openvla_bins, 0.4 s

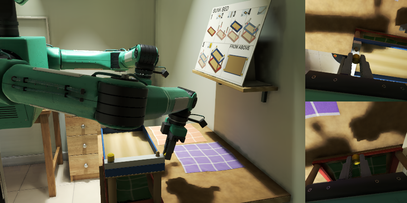R 51 188 893, -26 95 20, 22 26 -94, 18. L -54 22 1000, -14 96 23, 22 26 -94, 18. Base. Camera 518, 0 -96 -26

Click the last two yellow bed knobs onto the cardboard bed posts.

134 81 89 128 128 128 0 128 128 128 128 128 128 0 128 128 128
